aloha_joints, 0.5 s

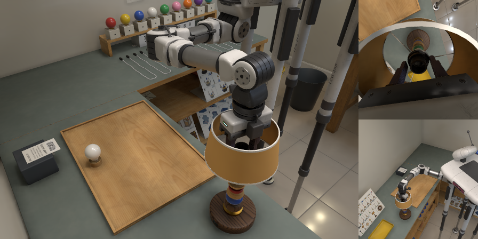R joints -32 96 -80 90 -85 99 -165, 368 538 267, 0 1 -100, -96 -29 0, 58. Torso joints 666. Base. Camera 580 1016 762, -10 -78 -61, -99 14 -3
[-0.551, 1.668, -1.402, 1.563, -1.477, 1.731, -2.874, 0.52, 0.666, 0.000, 0.000, 0.000]

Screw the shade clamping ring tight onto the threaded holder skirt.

[-0.551, 1.668, -1.402, 1.563, -1.477, 1.730, -2.873, 0.38, 0.666, 0.000, 0.000, 0.000]
